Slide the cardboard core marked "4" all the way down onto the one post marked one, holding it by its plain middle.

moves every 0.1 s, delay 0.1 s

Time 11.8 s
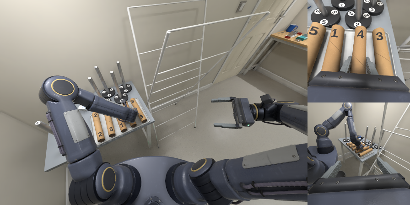C552 R568601315408533522517483597110e580536254 L452671359473578557590500543041e418567313

L499484499
L500471499e497481481
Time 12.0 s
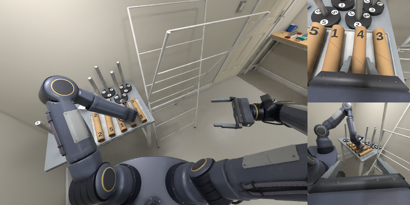C552 R568602315408533522517483597110e580536254 L452670359473578557590500543041e418566312

L500459499499502502500e497473472
L498446499496510508500e499464461
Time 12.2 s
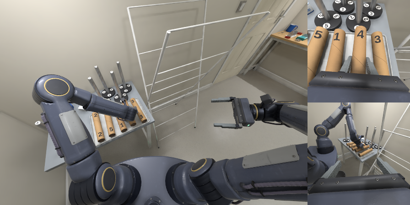C552 R568601315408533522517483597110e580536254 L452664359473577557590500543041e417562308

L497438499494518515500e501463455
L496437500493523520500e501469455
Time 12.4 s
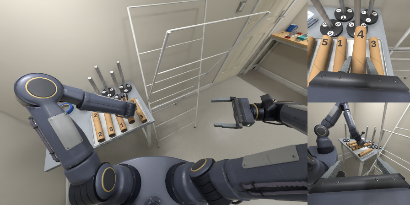C552 R568601315408533522517483597110e580536254 L452653359472577557593506537041e417554300

L495441501492525522500
L493446502491526523500
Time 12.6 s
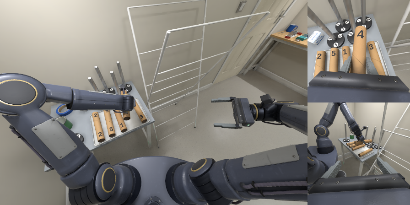C552 R568601315408533522517483597110e580536254 L451639359471576558596521520041e417547289

L491446503490527524500
L489449505490526524500
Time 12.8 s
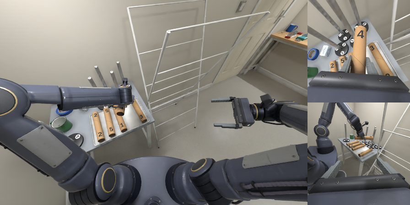C552 R568601315408533522517483597110e580536254 L450627360469575558592538500041e417543281

L488450508490526524500
L486452510490526524500
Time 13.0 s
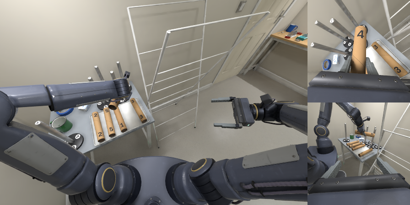C552 R568601315408533522517483597110e580536254 L448616361467574559582553479041e417540275

L485454511490526525500
L483458513489525525500
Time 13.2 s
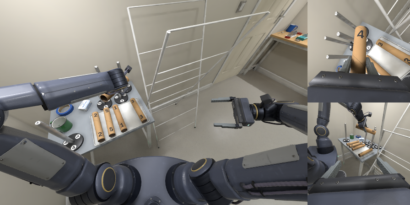C552 R568601315408533522517483597110e580536254 L445605363466573560566564460041e417539270

L481461516489524524500
L480463519488525525500
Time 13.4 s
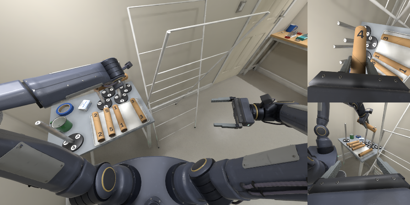C552 R568601315408533522517483597110e580536254 L441596366464571560544570444041e417539269

L479466520488525525500
L477471522488524524500
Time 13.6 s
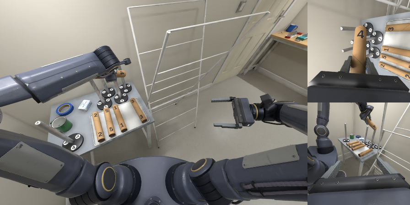C552 R568601315408533522517483597110e580536254 L437588370462570561519570431041e417539269

L476473524488524525500
L476477525488523525500
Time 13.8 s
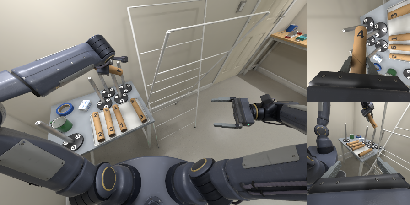C552 R568601315408533522517483597110e580536254 L432581375461569561493564423041e416540271

L474480527487523526500
L473483529487523526500e494512524
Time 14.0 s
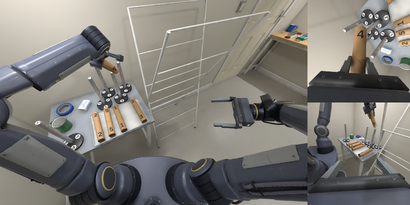C552 R568601315408533522517483597110e580536254 L427576381459567562469553421041e416541275

L474486530487523525500
L471490533486522525500
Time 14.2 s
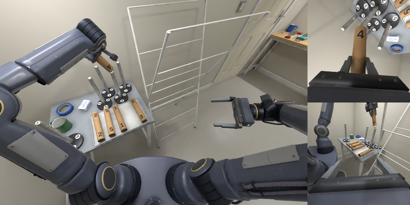C552 R568601315408533522517483597110e580536254 L421573388457566562446536424041e414544280

L469492536487520523500
L467497539492514516500
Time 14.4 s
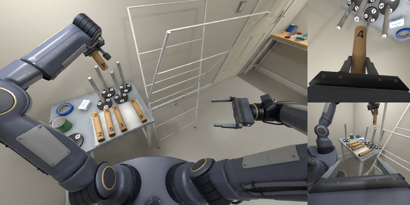C552 R568601315408533522517483597110e580536254 L415571395456565562429517432041e414547287

L466501541497507508500
L471506535
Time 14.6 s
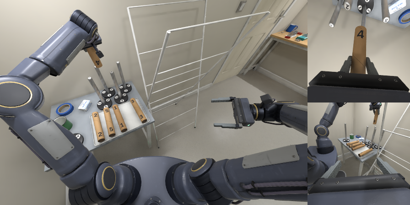C552 R568601315408533522517483597110e580536254 L408570404455564562420502440041e414552294

L478508526
L485507516
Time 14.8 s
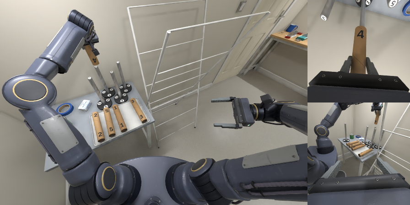C552 R568601315408533522517483597110e580536254 L401572412455563563419500441041e415557301

L492505508
L496502502
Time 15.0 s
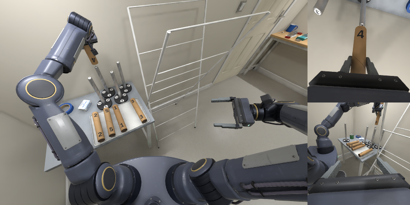C552 R568601315408533522517483597110e580536254 L398573416455563563419501441041e416560305

L499500500
hold
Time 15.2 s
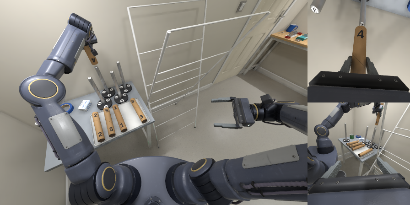C552 R568601315408533522517483597110e580536254 L397574417454563563419500441041e415561305

hold
hold
hold
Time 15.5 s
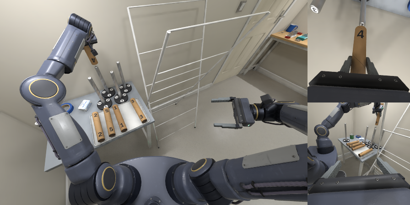C552 R568601315408533522517483597110e580536254 L397574417454563563419501441041e416561306

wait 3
L501500497499500500500
L501502496499501501500
L500505496
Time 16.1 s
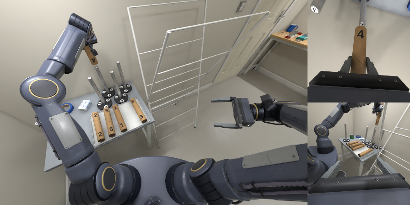C552 R568601315408533522517483597110e580536254 L397574417454563563419500441041e416561306

L499510497
L500515498
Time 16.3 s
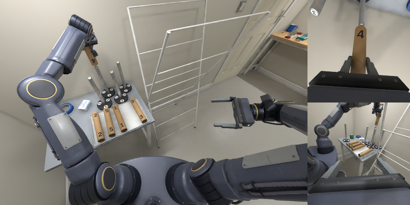C552 R568601315408533522517483597110e580536254 L397575416454563563419499442041e415560304

L500520498
L500524498
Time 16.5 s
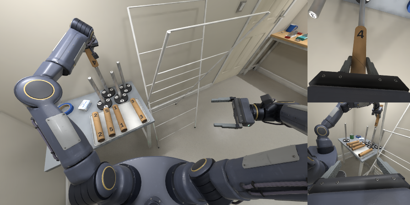C552 R568601315408533522517483597110e580536254 L397579416454563563419499442041e413560304

L500527498
L500532499
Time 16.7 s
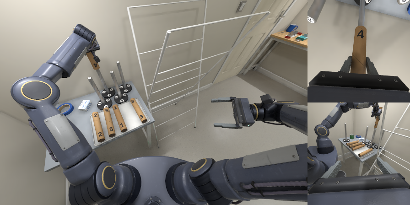C552 R568601315408533522517483597110e580536254 L397584416454563563419499442041e412560303

L500535499
L500537499
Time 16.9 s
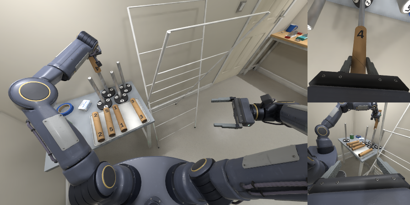C552 R568601315408533522517483597110e580536254 L397591416454563563419499442041e410561302

L500536499
L500536499
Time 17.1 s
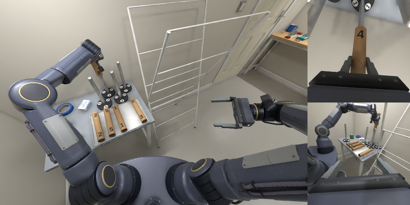C552 R568601315408533522517483597110e580536254 L397600416454563563419499442041e408562302

L500536499
L500537499
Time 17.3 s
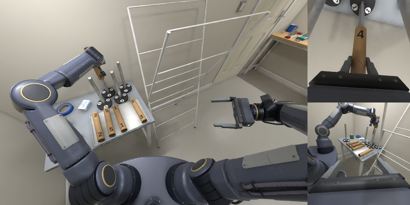C552 R568601315408533522517483597110e580536254 L397608416454563563419499442041e407564303

L500536499
L500536499
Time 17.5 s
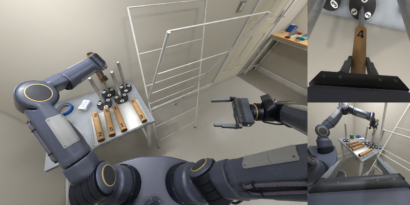C552 R568601315408533522517483597110e580536254 L397616416454563563419499442041e406566304

L500536498
L500533498
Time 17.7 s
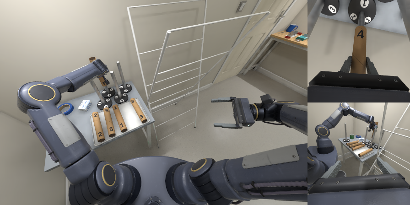C552 R568601315408533522517483597110e580536254 L397624416454563563419499442041e406568305

L500530499
L500525499
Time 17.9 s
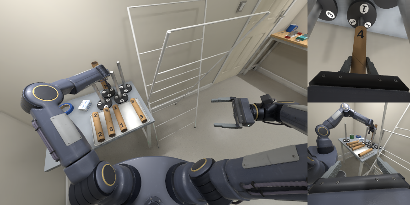C552 R568601315408533522517483597110e580536254 L397632416454563563419499442041e405570307

L500521499
L501516499500501500500
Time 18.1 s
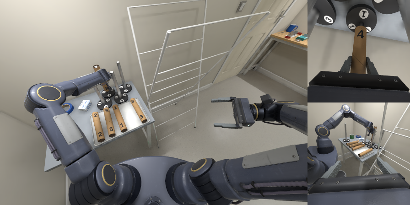C552 R568601315408533522517483597110e580536254 L397638416454563563419499442041e405572308

L500513499
L500508499e497507502
